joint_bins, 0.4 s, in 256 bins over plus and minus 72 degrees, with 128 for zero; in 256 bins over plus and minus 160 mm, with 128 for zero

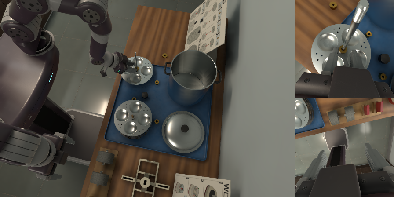R joints 2 3 11 128 0 38 -1, 333 -196 341, 0 0 -100, 0 -100 0, 94. L joints 14 42 53 103 13 -60 6, 394 320 85, 58 35 -74, 52 -85 0, 32. Torso joints 827. Base. Camera 606 -194 971, -10 37 -92, 97 24 0

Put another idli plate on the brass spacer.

128 128 129 127 128 128 128 255 108 122 127 140 127 124 128 95 128 128 128 128
